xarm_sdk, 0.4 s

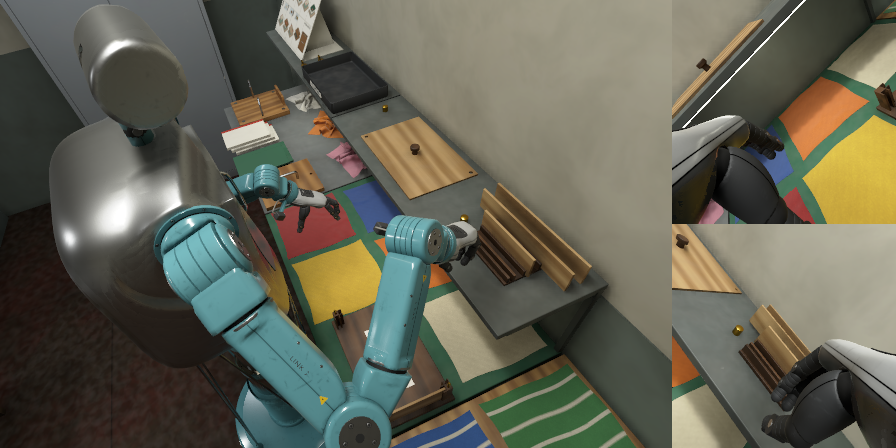R 428 -310 422, 11 1 -99, 99 10 11, 16, tips 15 31 124, 21 62 125, 4 62 125. L 322 124 224, 0 0 -100, -99 16 0, 96, tips 15 12 123, 21 -106 124, 4 -106 125. Base. Camera 58 -636 1064, 26 63 -73, 86 -50 -12
right.set_servo_cartesian([428.0, -310.1, 422.3, 173.5, 0.3, 95.7])
right.set_gripper_position(140)
right.move_thumb(15.3, 31.0, 124.3)
right.move_index(20.6, 61.8, 125.5)
right.move_middle(4.0, 61.9, 125.1)
left.set_servo_cartesian([321.5, 124.2, 224.3, -179.8, 0.2, -99.5])
left.set_gripper_position(850)
left.move_thumb(15.2, 12.0, 123.1)
left.move_index(21.2, -105.7, 124.2)
left.move_middle(4.1, -106.2, 125.3)
base.move(0.0, 0.0, 0.0)

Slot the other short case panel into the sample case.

right.set_servo_cartesian([517.2, -302.0, 431.2, 172.7, 0.1, 86.2])
right.set_gripper_position(145)
right.move_thumb(15.5, 31.0, 124.3)
right.move_index(20.6, 61.9, 125.5)
left.set_servo_cartesian([322.0, 124.2, 224.4, -179.8, 0.1, -99.5])
